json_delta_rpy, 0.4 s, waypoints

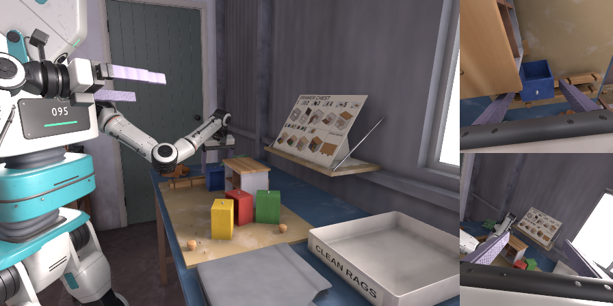R 400 8 460, 45 89 -7, 86 -42 28, 128. L 396 544 110, -20 28 -94, -81 -58 0, 106. Base. Camera 767 -558 448, -26 94 -22, 96 26 0

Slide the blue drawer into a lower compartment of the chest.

{"right": {"position": {"x": -0.1, "y": 0.1, "z": 0.3}}, "left": {"position": {"x": -1.9, "y": 2.5, "z": -8.4}, "rotation": {"roll": -0.1, "pitch": -0.2, "yaw": -0.4}, "grip": 0.59}, "base": {"forward": 0.0, "left": 0.1, "turn_left": 0.0}}
